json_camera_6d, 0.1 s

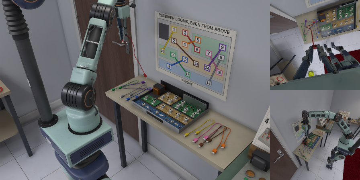R -69 -315 1519, 7 84 54, 66 37 -65, 18. Base. Camera 991, -6 -84 -55
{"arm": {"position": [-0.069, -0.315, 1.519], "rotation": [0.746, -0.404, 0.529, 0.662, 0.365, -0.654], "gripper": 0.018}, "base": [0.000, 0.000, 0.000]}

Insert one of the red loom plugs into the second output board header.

{"arm": {"position": [-0.066, -0.314, 1.519], "rotation": [0.747, -0.399, 0.532, 0.662, 0.369, -0.652], "gripper": 0.000}, "base": [0.003, -0.002, 0.000]}
